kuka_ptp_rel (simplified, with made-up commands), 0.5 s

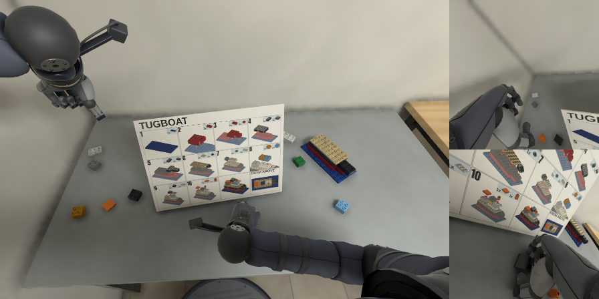R joints 14 24 -72 119 -17 -105 94, 331 -81 2, 0 0 -100, 89 -45 0, 25, tips 16 19 106, 16 75 107, 6 43 73, -10 40 66, -21 39 59. L joints 118 47 -110 118 72 -93 107, 516 234 343, 0 0 -100, -77 -63 0, 22, tips 16 -21 107, 17 -73 107, 6 -44 74, -10 -40 66, -21 -39 60. Torso joints 722. Base. Camera 124 -10 666, 60 -8 -79, -13 -99 0

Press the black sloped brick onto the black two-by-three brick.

R: PTP_REL {A1 -0.31, A2 0.11, A3 0.54, A4 0.13, A5 0.23, A6 0.04, A7 0.49}
R: GRIP(15.6)
R: SET_thumb({thumb_x 1.9, thumb_y 6.1, thumb_z 0.0})
R: SET_index({index_x 0.0, index_y -4.5, index_z 0.1})
L: GRIP(22.8)
